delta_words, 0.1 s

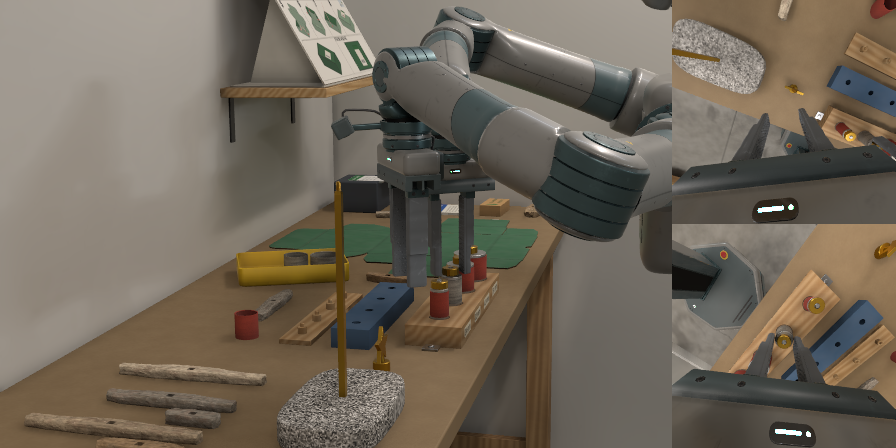R 168 399 1686, 0 100 0, -97 0 -25, 35. L 89 347 1439, 0 100 0, -24 0 97, 55. Base. Camera 1290, 0 19 98, 100 2 0

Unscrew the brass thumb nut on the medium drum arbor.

R right 0 tipaway 0 L right 0 B500500500
